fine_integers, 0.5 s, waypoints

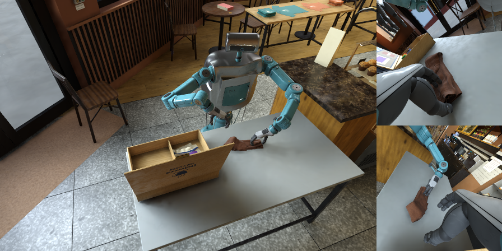R 472 -284 207, 2 4 -100, 53 85 5, 72, tips 15 4 125, 21 90 125, 4 91 126. L 547 -17 16, -1 -5 -100, 20 98 -5, 56, tips 15 -11 124, 21 -82 125, 4 -83 125. Base. Camera 1339 -750 1162, -68 21 -70, 31 95 -2
47152,-28388,20706,8628,30075,743,7186,1458,352,12458,2119,9023,12533,398,9052,12562,54657,-1654,1626,-3181,-31214,727,5618,1532,-1102,12446,2119,-8182,12518,411,-8258,12539,0,0,0

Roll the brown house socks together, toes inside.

47176,-28384,20692,8628,30078,742,7161,1466,362,12461,2111,8987,12522,392,9073,12564,54494,-2425,1432,-3190,-31165,853,4110,1537,-1789,12448,2125,-7292,12521,417,-7340,12527,3,9,0
